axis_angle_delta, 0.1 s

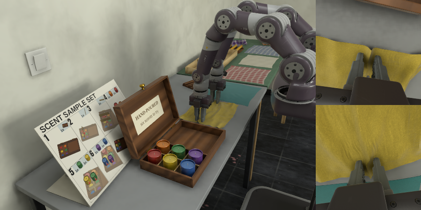R 449 -96 13, 0 1 -100, 100 2 0, 20. L 445 120 13, 1 0 -100, 100 1 1, 20. Base. Camera 10 1146 650, 49 -75 -45, -85 -52 -6

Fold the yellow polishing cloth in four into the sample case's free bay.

right position: -0.1 0.0 -0.4; rotation: 0.36 0.92 -0.19 0.2; gripper: 1.9
left position: 0.0 0.0 -0.4; rotation: -0.48 -0.65 -0.59 0.5; gripper: 2.0
base: 0.0 0.0 0.0
